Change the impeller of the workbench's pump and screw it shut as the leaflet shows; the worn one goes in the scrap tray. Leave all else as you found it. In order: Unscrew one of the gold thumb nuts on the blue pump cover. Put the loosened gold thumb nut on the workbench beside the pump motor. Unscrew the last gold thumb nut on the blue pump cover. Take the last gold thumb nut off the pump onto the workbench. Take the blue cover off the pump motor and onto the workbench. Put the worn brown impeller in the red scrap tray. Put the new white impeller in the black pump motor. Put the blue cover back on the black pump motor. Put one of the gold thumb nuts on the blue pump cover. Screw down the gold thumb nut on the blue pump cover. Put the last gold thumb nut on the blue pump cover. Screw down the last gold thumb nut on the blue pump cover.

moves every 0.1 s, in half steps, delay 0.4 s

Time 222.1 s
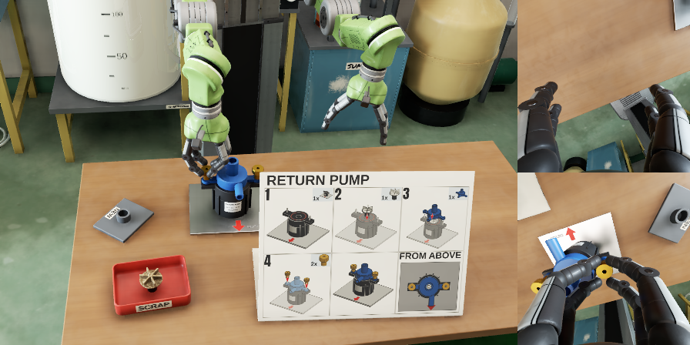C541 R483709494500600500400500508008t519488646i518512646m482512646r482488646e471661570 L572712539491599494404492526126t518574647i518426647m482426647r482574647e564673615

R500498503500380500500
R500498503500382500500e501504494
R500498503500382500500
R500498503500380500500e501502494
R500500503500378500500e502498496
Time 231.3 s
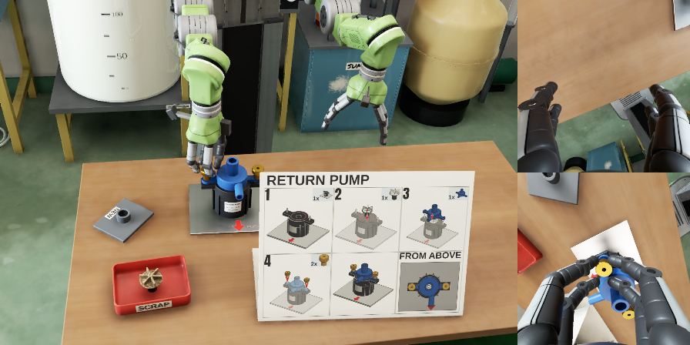C541 R483709494500600500510500600011t518486647i518514647m482513647r482486647e472667568 L572712539491599494404492526126t518574647i518426647m482426647r482574647e564673615

R500502503500430500500
R500500503498474501500
hold
R500500503500500500500
hold
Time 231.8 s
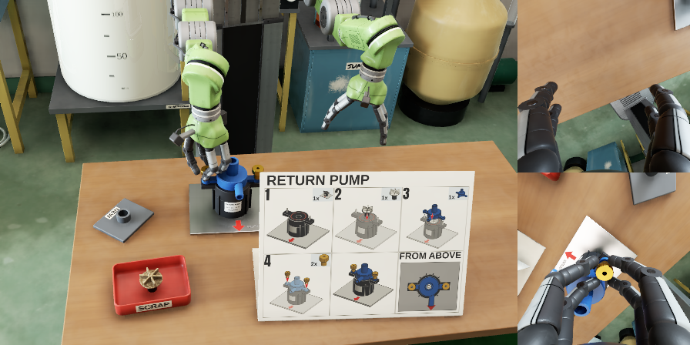C541 R483711494500600500425500566011t518486647i518514647m482513647r482486646e472671568 L572712539491599494404492526126t518574647i518426647m482426647r482574647e564673615

hold
Rt500503500i500497500m500497500r500502500
Rt500505500i500495500m500495500r500504500
Rt500505500m500495500
R500498503t500505500i500495500m500495500r500504500
Rt500505500i500495500m500494499r500504500
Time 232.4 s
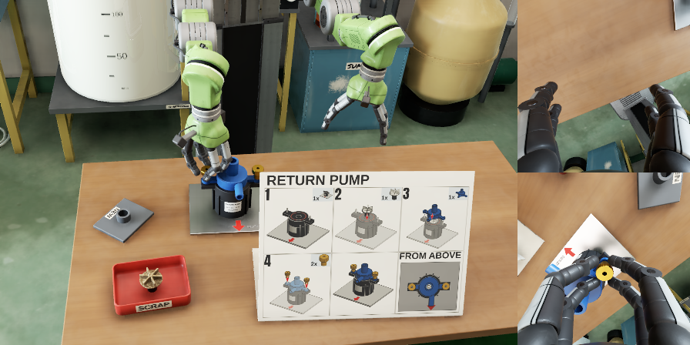C541 R483711494500600500422500562011t518487647i518514647m482513647r482487646e472672567 L572712539491599494404492526126t518574647i518426647m482426647r482574647e564673615

Rt500505500i500495500r500504500
Rt500503498i500495497m500494497r500505498
Rt500508496i500488494m500487494r500512495
Rt500512494i500482491m500481491r500517492
hold
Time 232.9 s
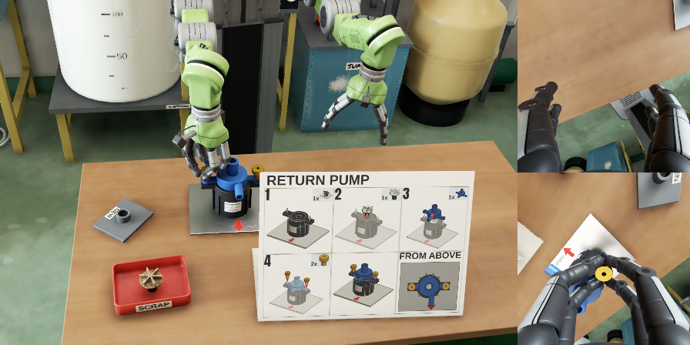C541 R483712494500600500422500562000t519494647i518507647m482507647r482492646e472672568 L572712539491599494404492526126t518574647i518426647m482426647r482574647e564673615

R500496503500508500500
R501496502500550500500t499507496i500488494m500485493r500513494
R501498502500596500500t499507497i500490495m500487494r500512495
R501498502500616500500
R501496502500620500500t500508496i500488494m500485493r500513494
R501498502500620500500t500509495i500486493m500483492r500515493
R501498502500622500500i500485493m500482491r500516492
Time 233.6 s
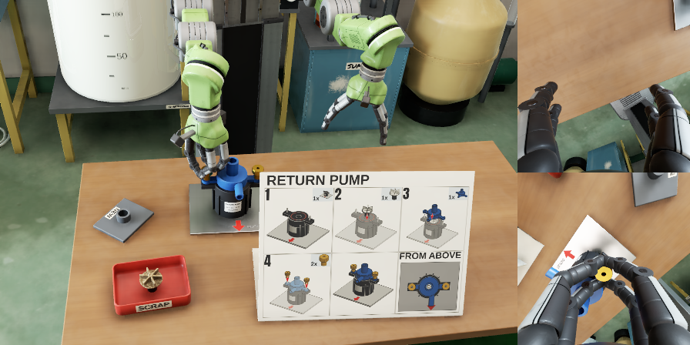C541 R482712494500600500440500580000t519497645i518503645m482505646r482494646e472670568 L572712539491599494404492526126t518574647i518426647m482426647r482574647e564673615

R501498502500620500500
R501498502500618500500
R501498502500620500500e502490499 Le500498497
R501498502500620500500e502498496
R501498502500620500500e502498496
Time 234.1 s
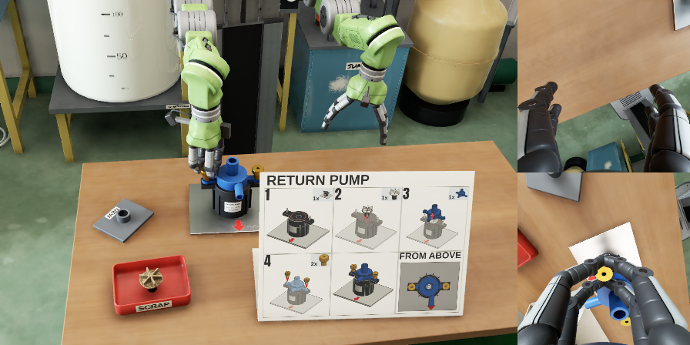C541 R482712494500600500546500589000t519497645i518503646m482505646r482494646e471663570 L572712539491599494404492526126t518574647i518426647m482426647r482574647e564673615

R501498502500620500500e500498497
R501498502500620500500t499510495e502500496
R500498503500620500500e501500494
R500498503500620500500e500500497
R500498503500622500500e500500497
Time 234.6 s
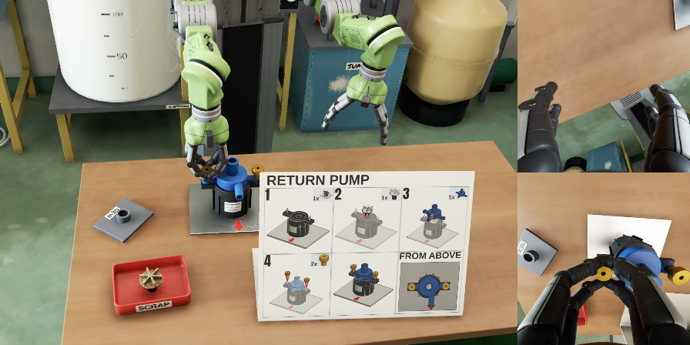C541 R483712494500600500600500498000t519496646i518503646m482505646r482494646e471661570 L572712539491599494404492526126t518574647i518426647m482426647r482574647e564673615

R500498503500620500500e500500497
R500498503500620500500e500500497
R500498503500620500500e500504497 Le500498497
R501498502500620500500e500504497 Le501506494
R501498502498622501500e502500499
